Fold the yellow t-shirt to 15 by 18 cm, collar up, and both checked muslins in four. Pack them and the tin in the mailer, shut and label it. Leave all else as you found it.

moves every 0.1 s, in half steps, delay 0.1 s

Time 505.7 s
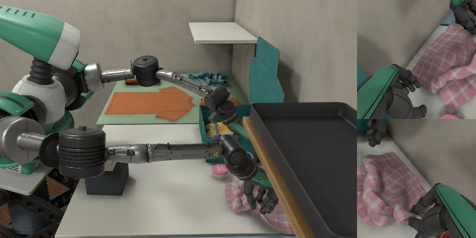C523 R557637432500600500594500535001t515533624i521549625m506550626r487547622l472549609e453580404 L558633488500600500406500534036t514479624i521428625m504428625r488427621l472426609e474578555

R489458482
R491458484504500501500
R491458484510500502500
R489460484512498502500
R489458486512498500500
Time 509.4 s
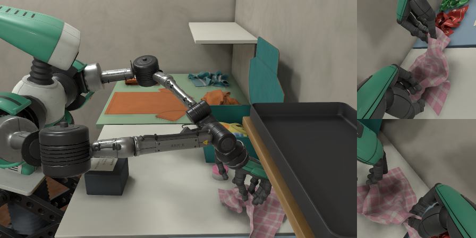C523 R551629430501600500594499535001t515533624i521549625m506550626r487547622l472549609e448575397 L544638466511599492420514558019t515469623i521436625m504435625r488433621l472431609e474578555

L493516493498504498500
hold
hold
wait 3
L499498504
hold
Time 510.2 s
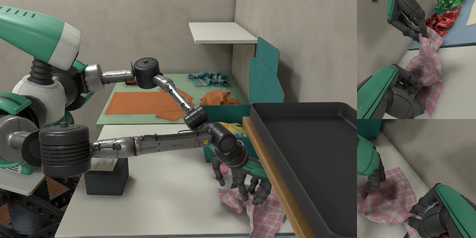C523 R551629430501600500594499535001t515533624i521549625m506550626r487547622l472549609e448575397 L543641465513599491422515560024t515473624i521434626m504434625r488433621l472431609e475580556

hold
hold
L500506500
L500514500
L498518500
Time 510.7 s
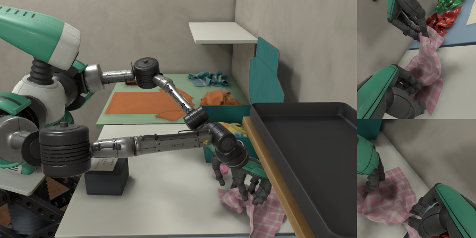C523 R551629430501600500594499535001t515533624i521549625m506550626r487547622l472549609e448575397 L543642465513599491422515560024t515473624i521434626m504434625r488433621l472431609e475580556

L498518500
L498518500
L500516502
hold
L500506502
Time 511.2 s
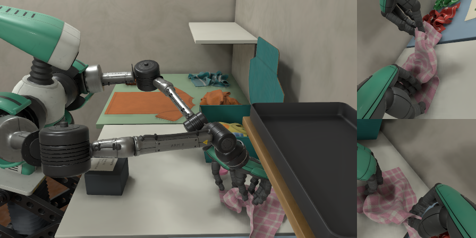C523 R551628430501600500594499535001t515533624i521549625m506550626r487547622l472549609e448575397 L542646465513599491422516560024t515473624i521434626m504434625r488433621l472431609e475583556

hold
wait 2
L507504495502500502500t500507501i500494500m500494501r500494500l500494500
L514502490503500505500t501513501i500491500m500491501r500491500l500491500
L514502490503500505500t501514500
L509504494503500505500t501512500m500495500r500495500
